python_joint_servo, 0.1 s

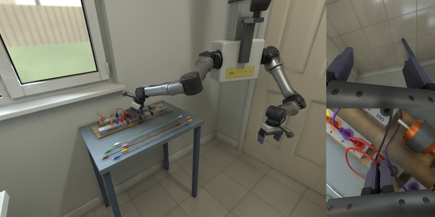R joints 83 28 110 102 -62 -47 -38, 137 -775 883, -15 -51 -85, -97 25 3, 4. L joints 40 13 -62 95 41 -102 64, 449 8 766, 0 0 -100, 0 -100 0, 94. Torso joints 313. Base. Camera 1133 -693 1371, -90 12 -43, 15 99 -5
right.servo_j([1.443, 0.490, 1.927, 1.781, -1.075, -0.820, -0.658])
right.gripper.move(0.004)
left.servo_j([0.692, 0.222, -1.088, 1.652, 0.718, -1.779, 1.116])
left.gripper.move(0.094)
torso.move(0.313)
base.move(0.000, 0.000, 0.000)

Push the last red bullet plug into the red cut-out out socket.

right.servo_j([1.432, 0.488, 1.941, 1.777, -1.062, -0.814, -0.660])
right.gripper.move(0.000)
left.servo_j([0.692, 0.224, -1.088, 1.654, 0.719, -1.780, 1.116])
